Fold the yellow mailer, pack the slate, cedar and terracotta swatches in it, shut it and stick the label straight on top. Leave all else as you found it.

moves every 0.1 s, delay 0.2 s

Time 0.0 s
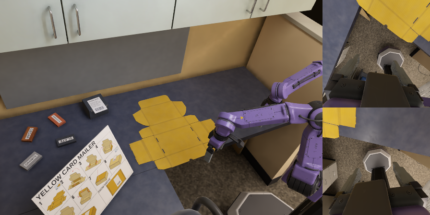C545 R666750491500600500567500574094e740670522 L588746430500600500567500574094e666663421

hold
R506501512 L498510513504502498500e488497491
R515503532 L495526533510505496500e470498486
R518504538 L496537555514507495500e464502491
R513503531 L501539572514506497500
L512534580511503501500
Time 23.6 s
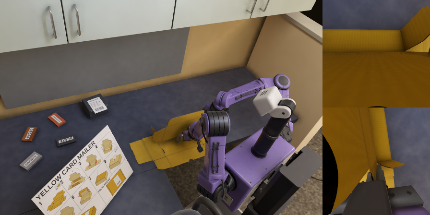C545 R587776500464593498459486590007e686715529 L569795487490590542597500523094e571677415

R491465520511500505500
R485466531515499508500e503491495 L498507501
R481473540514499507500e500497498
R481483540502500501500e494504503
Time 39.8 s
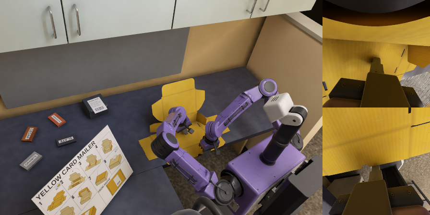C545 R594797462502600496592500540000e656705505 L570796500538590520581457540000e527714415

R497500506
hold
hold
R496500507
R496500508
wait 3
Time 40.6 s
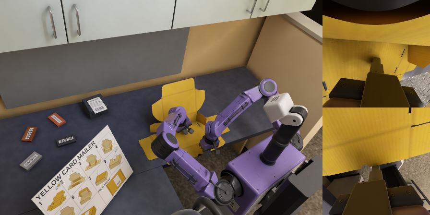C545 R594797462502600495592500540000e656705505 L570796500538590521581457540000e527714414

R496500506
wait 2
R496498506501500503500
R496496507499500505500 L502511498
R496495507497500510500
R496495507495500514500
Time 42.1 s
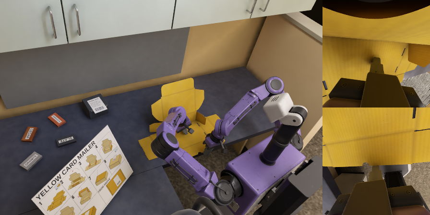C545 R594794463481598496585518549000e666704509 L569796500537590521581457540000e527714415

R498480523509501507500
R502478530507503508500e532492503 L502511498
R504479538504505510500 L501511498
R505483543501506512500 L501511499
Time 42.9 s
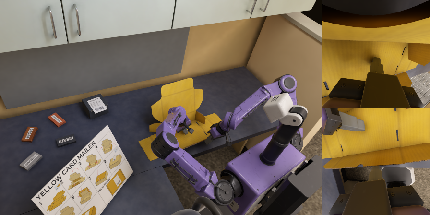C545 R595783476465593508584527548000e682700510 L570796500538590521581457540000e527714415

R487519539494500502500e507529516 L501508498
R486524533490500497500e498528515 L501507498
R489524524490500496500
R492520515
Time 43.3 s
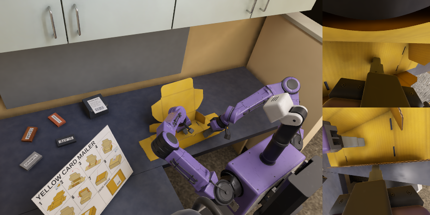C545 R593785489456590505581537546000e690708515 L570796500538590520581457540000e527714415

R496517508
R497518506
R497521505500501498500
R497522505
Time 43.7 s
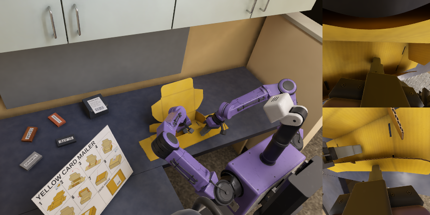C545 R590789494458591498581539543000e690713518 L570795500538590520581457540000e528714415

R498522504
hold
hold
hold
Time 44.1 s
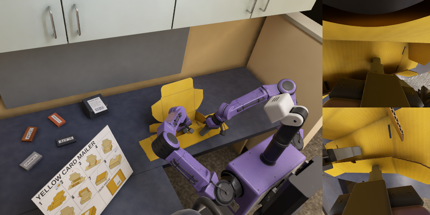C545 R590790495457590499581539543000e689713518 L570795500537591521581458540000e528714415

hold
hold
hold
hold
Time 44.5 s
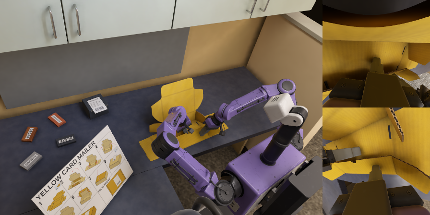C545 R590791495457590500581539543000e689713518 L570795500537590521581457540000e528714415

hold
hold
hold
hold
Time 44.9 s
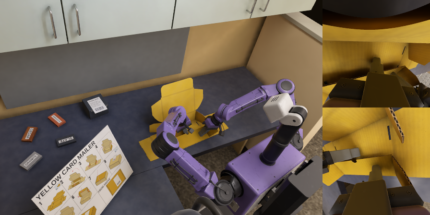C545 R589792495458591499582538543000e688714518 L570796500538590520581457540000e528714415

hold
R502501498
R503491497
R507481490501500499500e507490495
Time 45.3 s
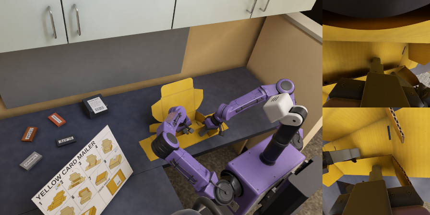C545 R589792495458591500582538543000e688714518 L570796500538590520581457540000e528714415

R511474483503500499500
R519473480499498494500 L500509499
R526476479492495488500 L500510500499500500500
R535486476485495485500
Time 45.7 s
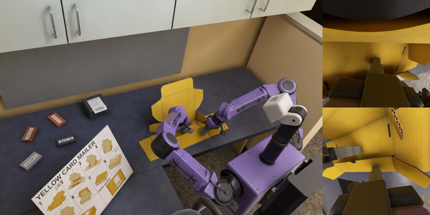C545 R591788493459591500582537543000e690711517 L570796500538590520581457540000e528714415

R540498475482496486500e522510503
R541514480483496490500e527521507
R539527490485496495500
R539529506487496498500
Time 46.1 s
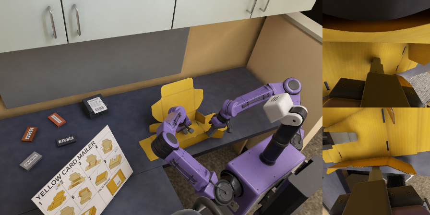C545 R600782486470595489584532543000e694709515 L570796500538590520581457540000e528714415

R538523520489496500500
R531513533493497501500
R520507542499498502500
R504504547503499503500e518515498
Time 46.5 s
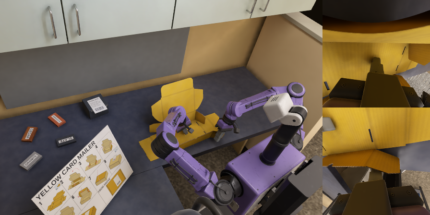C545 R612790485474593474584535541000e706719517 L570796500538590520581457540000e528715415

R489503547507500504500e502509502
R475503542508500504500e485501506
R464502534508500504500e472494508
R456502522506500503500e461492510
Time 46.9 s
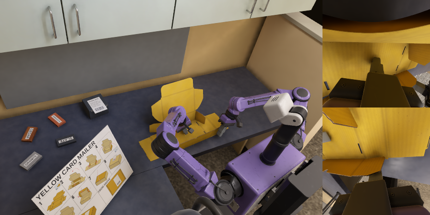C545 R617791496472592473582538543000e714725516 L570796500538590520581457540000e528715415

R452502510
R452502496
R456502483
R465502470
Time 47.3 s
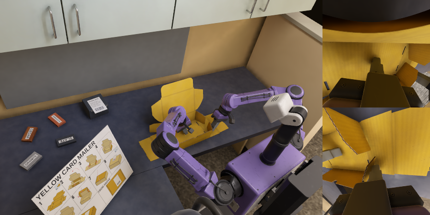C545 R605792506469593480581537546000e704723519 L570796500538590520581457540000e528714415

R475502466
R488502483
R500503508e504504501
R513504526e521513503
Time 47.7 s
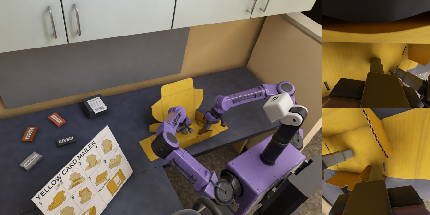C545 R594792499468593481581537546000e691719520 L570796500538590520581457540000e528714415

R525505532
R535504526
R541503520501500499500
R542496525504499493500
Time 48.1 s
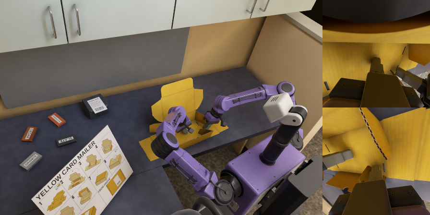C545 R596793503468593481581537546000e694721520 L570796500538590520581457540000e528714415

R541489534508498487500e521492492
R541487543510497482500e511488493
R543488547511497480500e508487493
R546493549510497480500e508491494
